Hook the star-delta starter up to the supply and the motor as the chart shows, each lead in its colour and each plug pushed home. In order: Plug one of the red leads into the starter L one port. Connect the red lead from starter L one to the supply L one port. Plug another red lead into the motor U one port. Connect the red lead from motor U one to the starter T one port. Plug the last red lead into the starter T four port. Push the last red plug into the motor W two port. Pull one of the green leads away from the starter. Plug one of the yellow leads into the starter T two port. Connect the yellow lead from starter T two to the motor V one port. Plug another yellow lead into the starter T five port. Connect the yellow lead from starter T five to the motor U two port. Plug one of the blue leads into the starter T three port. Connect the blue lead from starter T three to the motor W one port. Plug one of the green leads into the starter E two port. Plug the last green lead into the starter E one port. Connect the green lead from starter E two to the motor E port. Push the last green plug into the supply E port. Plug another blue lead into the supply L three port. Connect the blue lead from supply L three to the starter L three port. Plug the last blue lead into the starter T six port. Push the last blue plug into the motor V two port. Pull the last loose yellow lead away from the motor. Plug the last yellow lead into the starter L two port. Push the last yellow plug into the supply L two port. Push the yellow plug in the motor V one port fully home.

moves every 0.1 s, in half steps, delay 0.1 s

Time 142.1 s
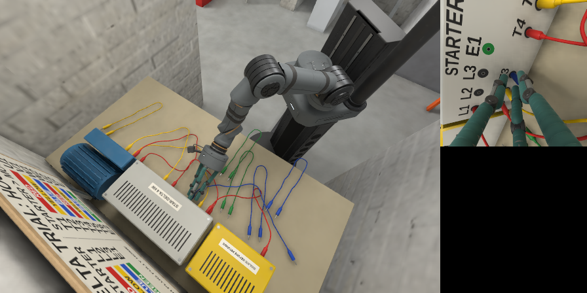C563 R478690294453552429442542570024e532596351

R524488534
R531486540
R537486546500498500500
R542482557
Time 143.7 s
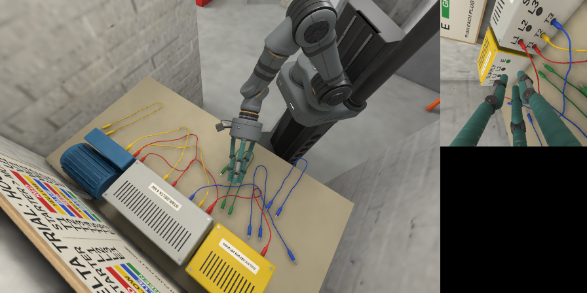C563 R518658298482552416420542543024e552565364

R580500426496474501500
R580500426497474501500
R580498426498474499500
R580498426498474499500e530510455
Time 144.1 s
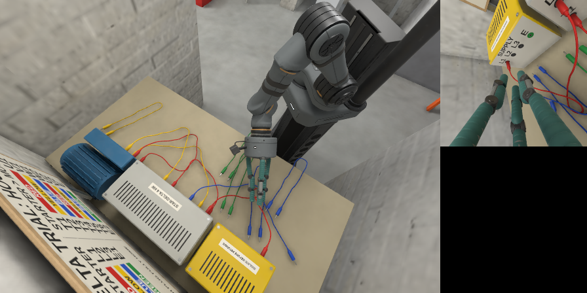C563 R536658281500550414413542525024e557567354

R580500426496474501500
R582502427496474501500
R577512429498474499500
R574528430498472499500
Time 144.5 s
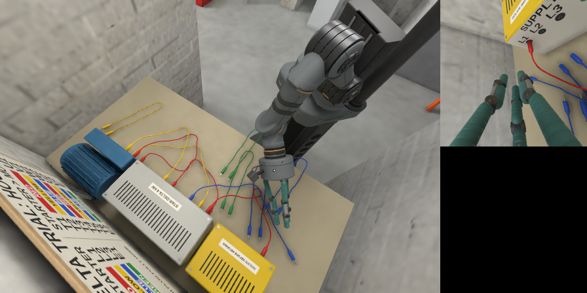C563 R556659263520549415410543504024e563571341

R567550438501470503506
R557572452507472504500
R544584464511474504500
R532588473509476503500
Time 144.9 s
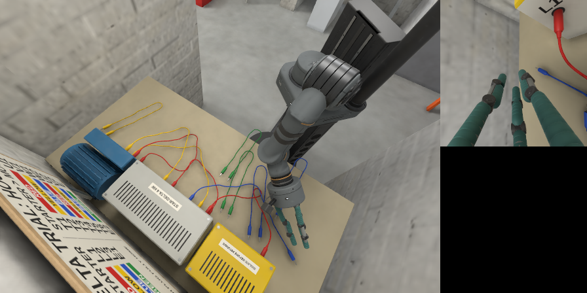C563 R568671252535552422410542487030e562579330

R519578481508480503500
R512560489507486504500
R506536496505494504500
R503514499
